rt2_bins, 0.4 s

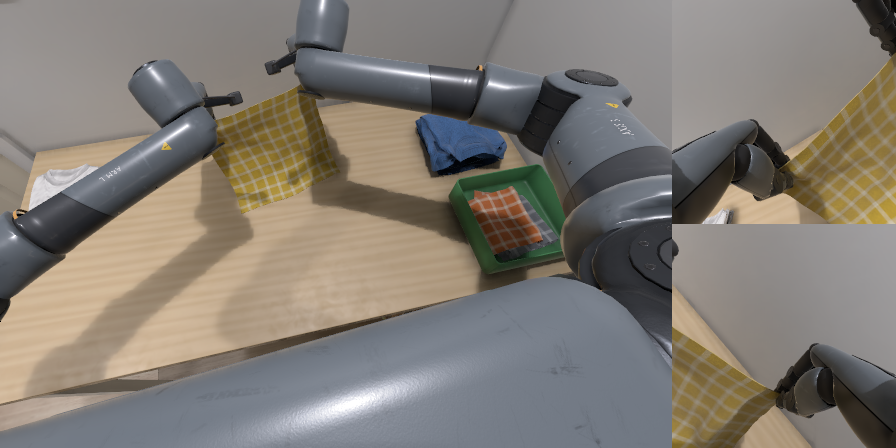R 685 -111 220, 12 -11 -99, 99 12 10, 0, tips 15 44 123, 24 51 125, 6 51 126, -13 47 121. L 644 113 185, 9 1 -100, -99 -9 -9, 0, tips 14 -39 124, 24 -50 125, 6 -50 125, -13 -47 121. Base. Camera 112 -17 667, 44 -12 -89, -26 -96 0

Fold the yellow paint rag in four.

0 128 128 128 129 127 128 255 128 128 128 128 128 128 128 128 128 128 128 128 129 128 128 128 128 128 255 128 128 128 128 128 128 128 128 128 128 128 128 128 128 128
